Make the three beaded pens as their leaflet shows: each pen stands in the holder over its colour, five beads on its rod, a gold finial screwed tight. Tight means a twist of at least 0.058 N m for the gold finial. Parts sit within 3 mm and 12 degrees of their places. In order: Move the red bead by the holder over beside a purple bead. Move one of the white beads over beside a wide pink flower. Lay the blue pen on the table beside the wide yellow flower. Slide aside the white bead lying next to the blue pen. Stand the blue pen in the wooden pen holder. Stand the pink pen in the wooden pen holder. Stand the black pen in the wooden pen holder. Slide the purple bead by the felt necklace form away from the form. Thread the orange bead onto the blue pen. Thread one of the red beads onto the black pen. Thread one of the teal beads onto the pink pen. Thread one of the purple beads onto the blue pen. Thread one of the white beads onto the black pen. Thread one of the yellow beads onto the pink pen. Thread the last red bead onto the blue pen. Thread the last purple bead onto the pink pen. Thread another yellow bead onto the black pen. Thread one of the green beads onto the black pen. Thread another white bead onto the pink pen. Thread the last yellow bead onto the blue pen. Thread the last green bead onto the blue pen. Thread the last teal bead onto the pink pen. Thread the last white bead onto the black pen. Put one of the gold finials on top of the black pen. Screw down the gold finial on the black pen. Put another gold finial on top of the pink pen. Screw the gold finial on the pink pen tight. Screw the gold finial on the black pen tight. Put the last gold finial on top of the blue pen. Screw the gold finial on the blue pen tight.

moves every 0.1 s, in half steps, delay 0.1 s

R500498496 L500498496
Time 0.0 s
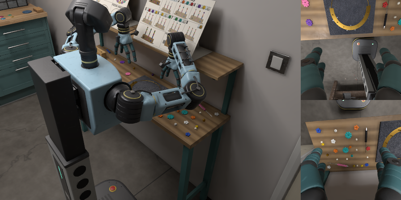C536 R528670529500600500438500578111t519434631i519566631m481566631r481434631e540646460 L465656570500600500562500422112t519566631i519434631m481434631r481566631e398634587

R501492472e512496477
R505484430e532486439
R507474394e546470404
R509470372e548450380 L498498496
R508468366e539440373
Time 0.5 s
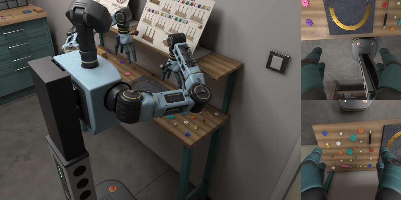C536 R529668518501600501438500578111t519434631i519566631m481566631r481434631e544644452 L465656570500600500562500422112t519566631i519434631m481434631r481566631e399634587

R508468366
R506468366
R508470366
R508470366e492460364 Le502500502
R508470366
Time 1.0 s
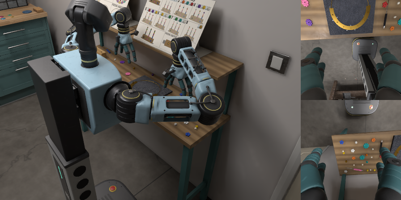C536 R530662492501600501438499578111t519434631i519566631m481566631r481434631e550637426 L465656570500600500562500422112t519566631i519434631m481434631r481566631e398634587

R508468366
R506468366
R507468368
R507468368
R505472388
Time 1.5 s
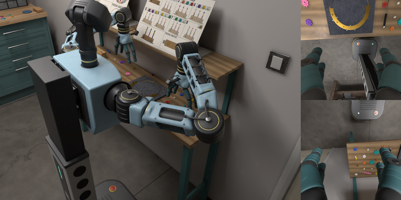C536 R533655462500600501438499578111t519434631i519566631m481566631r481434631e541631392 L465656569500600500562500422112t519566631i519434631m481434631r481566631e398634587

R502480418
R501486448
R502490464
R501492468
R499492468
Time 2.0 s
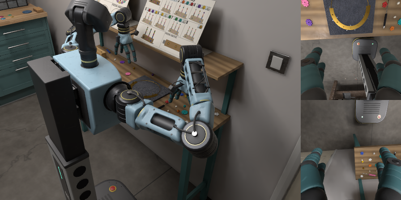C536 R533652450500600500438500578111t519434631i519566631m481566631r481434631e533630381 L465656569500600500562500422112t519566631i519434631m481434631r481566631e398634587

R499492468
R499494468500500502500e480506478
R501494468e476504475
R504486444e448496456
R505478416e383440422
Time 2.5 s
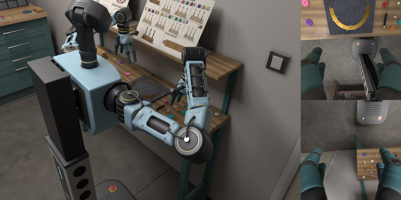C536 R534650444499600500438499578111t519434631i519566631m481566631r481434631e528631377 L465656569500600500562500422112t519566631i519434631m481434631r481566631e398634587

R502480420e377428427
R498484443e408436454
hold
R498496496498500498500
hold
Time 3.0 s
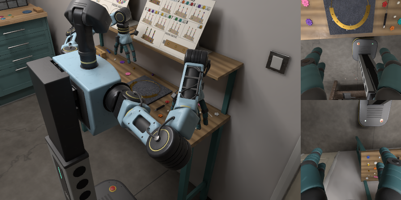C536 R534647432499600500438499578111t519434631i519566631m481566631r481434631e511622366 L464656569500600500562500422112t519566631i519434631m481434631r481566631e398634587

hold
hold
hold
R496498498 L494498497
R496498498
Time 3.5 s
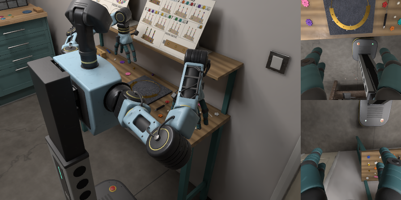C536 R534648432500600500438500578111t519434631i519566631m481566631r481434631e510621366 L465656569500600500562500422112t519566631i519434631m481434631r481566631e398634587

L496498498
hold
hold
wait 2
R498504498 L498504498
R498518498e502520500 L498518498e500518500
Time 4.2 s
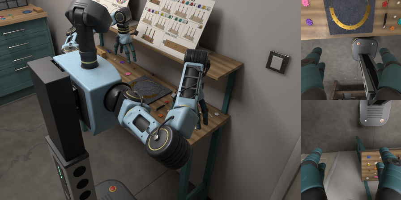C536 R534647432500600500438500578111t519434631i519566631m481566631r481434631e510621365 L464656569500600500562500422112t519566631i519434631m481434631r481566631e398634587

R498536498e502534502 L498536498e498534498
R498550500e500548500 L498552500e498548500
R498556500e500552500 L498556500e498554500
R498550500e500550500 L498552500e500552500
R498536500e506546503 L496536500e504544500
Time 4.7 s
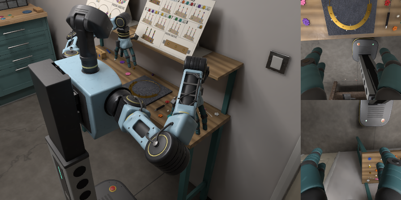C536 R534655432500600500438500578111t519434631i519566631m481566631r481434631e509627365 L465663569500600500562500422112t519566631i519434631m481434631r481566631e398641587

hold
hold
hold
L498500498
hold
hold
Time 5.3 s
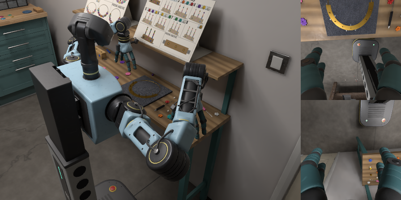C536 R534659432500600500438500578111t519434631i519566631m481566631r481434631e510633365 L464668569500600500562500422112t519566631i519434631m481434631r481566631e398646587

hold
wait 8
L505536507e488500497
L513574511e482508498
L516604518
L518612518
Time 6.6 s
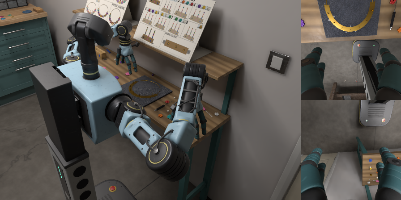C536 R534659432500600500438500578111t519434631i519566631m481566631r481434631e510633365 L466677570499600500562500422112t519566631i519434631m481434631r481566631e396647586

L518614520
L518610518
L511580511
L505544507
hold
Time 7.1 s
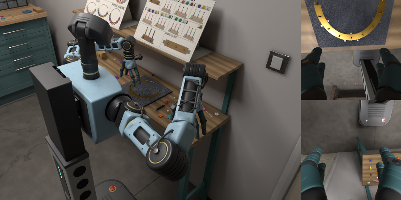C536 R534659432500600500438500578111t519434631i519566631m481566631r481434631e510633365 L470696574499600499562500422112t519566631i519434631m481434631r481566631e395653586

hold
hold
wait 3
L502500500
hold
hold
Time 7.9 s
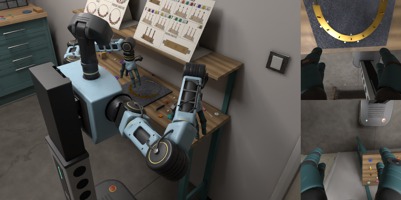C536 R534659432500600500438500578111t519434631i519566631m481566631r481434631e510633365 L470697574500600500562500422112t519566631i519434631m481434631r481566631e395653586

hold
L498498500
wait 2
L500500500
L504502502502498496500
L513508507505496488500
L525514513508492479500
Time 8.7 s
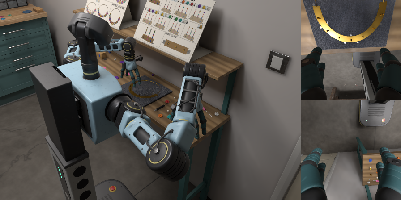C536 R534659432500600500438500578111t519434631i519566631m481566631r481434631e510633365 L471697574501600500563500422112t519566631i519434631m481434631r481566631e395653586

L538518522511490467500
L549518529514490457500e471512493
L558514538519490448500e463516490
L566506541524492438500e461522486
L572492544529494429500e453520483
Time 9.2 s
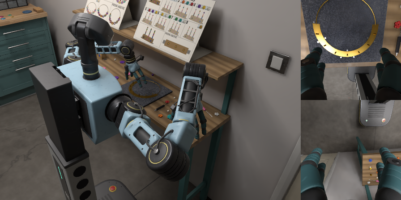C536 R534659432500600500438500578111t519434631i519566631m481566631r481434631e510633365 L481700580526596510567490426112t519566631i519434631m481434631r481566631e390656584

L575476538532502421500e448514481
L570456523537514415500e442506478
L564434499539528412500e438498476
L561410470547544412500
L559384450561560416500
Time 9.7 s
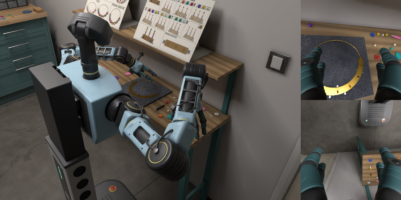C536 R534659432500600500438500578111t519434631i519566631m481566631r481434631e510633365 L496694586569568526555475420112t519566631i519434631m481434631r481566631e382658581

L553368431576570421500
R498500498 L540372408588580431500
L518398381596588442500
L494438361601594456500
L473486348606598471500e498506498
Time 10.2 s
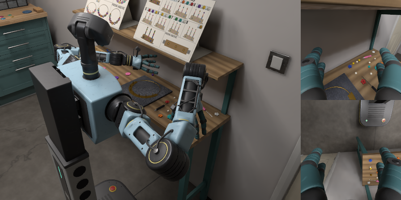C536 R534659432499600500438500578111t519434631i519566631m481566631r481434631e510633365 L507669572599514503502508400112t519566631i519434631m481434631r481566631e376657579

L455530349608602483500e504516500
L440574359615606496500e516528504
L429604386618606506500e525538507
L425624428621598516500e537544508
L426634480620586524500e544548506
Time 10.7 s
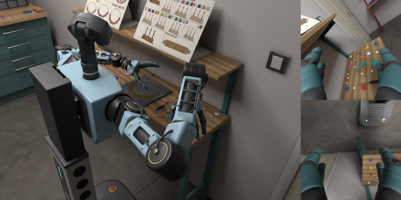C536 R534659432500600500438500578111t519434631i519566631m481566631r481434631e510633365 L498674541581522445449573454112t519566631i519434631m481434631r481566631e377660579

L432630533617568532500e544546506
L440616578613552538500e548544505
L449594609606534541500e548540505
L455568626598520542500e546534505
L459544628588508539500e542530502
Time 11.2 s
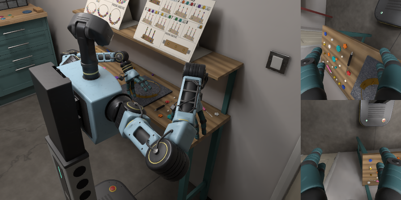C536 R534659432500600500438500578111t519434631i519566631m481566631r481434631e510633365 L483702549540583461432556548112t519566631i519434631m481434631r481566631e387669580

L462522621577498536500e540528500
L465506607565492533500e536526500
L467496589553490528500e532522499
L473490570542490522500e526516499
L479490548531490515500e518512500
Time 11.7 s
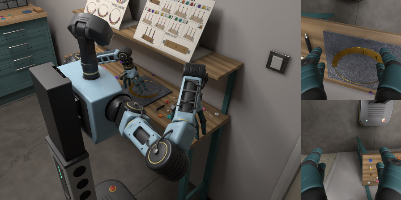C536 R534659432500600500438500578111t519434631i519566631m481566631r481434631e510633365 L476707571520598502424515564112t519566631i519434631m481434631r481566631e392673580

L485492531519492510500e512506499
hold
hold
hold
hold
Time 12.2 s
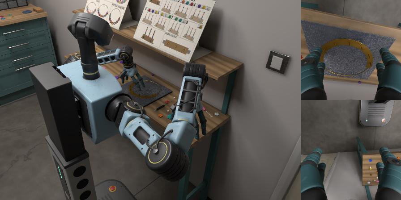C536 R534659432500600500438500578111t519434631i519566631m481566631r481434631e510633365 L473705578513598516421501561112t519566631i519434631m481434631r481566631e394675580

L498506536506494499500t500492500i500508500m500508500r500492500
L498514574511488495500t500488500i500512500m500512500r500488500
L497520604513484493500t500489500i500512500m500512500r500489500
L494520614513482491500t500489500i500511500m500511500r500489500
L494520618515480491500t500489500i500511500m500511500r500489500
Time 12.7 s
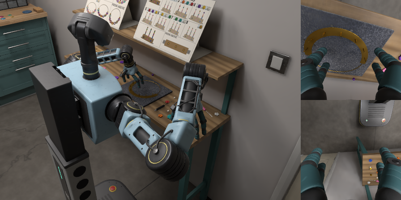C536 R534659432500600500438500578111t519434631i519566631m481566631r481434631e510633365 L473708589514597521417499556093t519554631i519445631m481445631r481555631e392674580

L496520618515480489500t500489495i500511496m500511496r500489497
L496520618517480490500t500489488i500511491m500511491r500489491
L496520616517480492500t500484482i500515484m500515484r500486485
L496520616517480492500t500486485i500515484m500515484r500485483
L495518610517480494500t500489490i500512487m500512487r500488487
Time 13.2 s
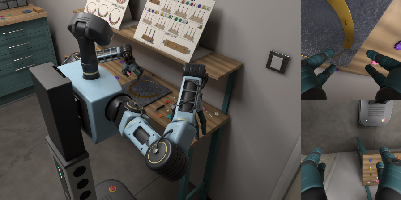C536 R534659432500600500438500578111t519434631i519566631m481566631r481434631e510633365 L473712614515593533410499544053t519533617i519464621m481464621r481536622e390673580

L496512580t500492494i500509491m500509491r500491490
L498506544508492497500t500498498i500507495m500507495r500492495
Lt500498498i500502497m500502497r500498497
Lt500498500i500503499m500502499r500497499
Lt500498499i500501499m500501499r500499499
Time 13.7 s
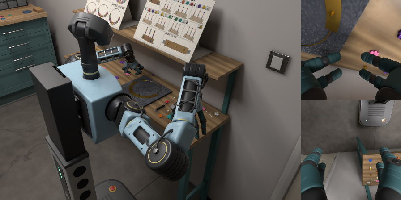C536 R534659432500600500438500578111t519434631i519566631m481566631r481434631e510633365 L472714626515591539407499537032t519524609i519476609m481476609r481524610e392674580

Lt500496498i500505497m500505497r500495497
Lt500499500i500501500m500502500r500498500 B500502500
B500507500
Lt500501501r500501501 B499514501
B499522502
B499529502
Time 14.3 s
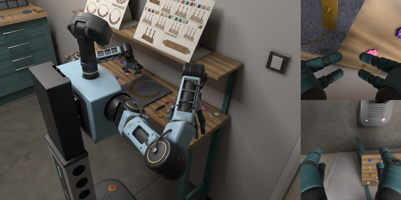C536 R532660435499600500438499578111t519434631i519566631m481566631r481434631e506633370 L470714629514591540407499536028t519522609i519478609m481478609r481522609e388674584

B499536502
B498543503
B497549503
B497554504
B497558504
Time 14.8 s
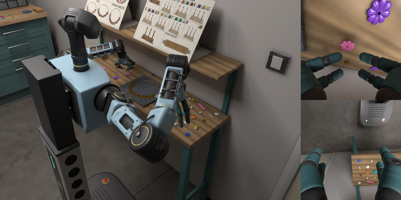C536 R519660450499600500437499578111t519434631i519566631m481566631r481434631e495633384 L456714644514591540407499536028t519522609i519478609m481478609r481522609e376674597

B497562504
B497566504
B497569505
B497570505
B497570505
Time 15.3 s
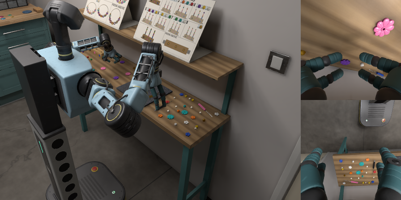C536 R494659480499600500436500577111t519434631i519566631m481566631r481434631e469633416 L427714673514591540406499534028t519522609i519478609m481478609r481522609e346674627

B497570505
B497570504
B497568504
B497566504
B497562505
